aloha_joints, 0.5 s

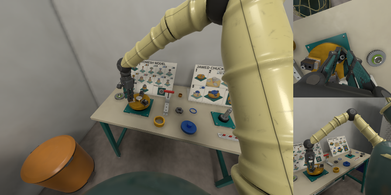R joints 136 -2 44 96 -36 -54 104, 686 149 117, 0 0 -100, 72 69 0, 21. Torso joints 549. Base. Camera 136 2 567, 77 3 -64, 3 -100 0
[2.366, -0.029, 0.761, 1.673, -0.622, -0.939, 1.816, 0.18, 0.549, 0.000, 0.000, 0.000]

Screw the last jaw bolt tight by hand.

[2.228, 0.091, 0.943, 1.674, -0.880, -1.067, 0.922, 0.18, 0.549, 0.000, 0.000, 0.000]
